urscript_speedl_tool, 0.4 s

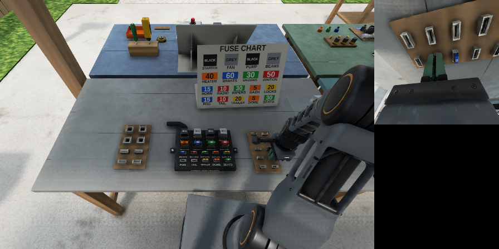R 358 672 331, 0 100 1, 0 -1 100, 4. Base. Head 8 54. Camera 703, 0 81 59, 100 0 0

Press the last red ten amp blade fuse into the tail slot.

speedl(in_tool([0.012, -0.001, -0.055, 0.00, 0.00, 0.00]), a=5)
rq_move(255)
set_base([0.000, 0.000, 0.000])
set_head([0.00, 0.00])
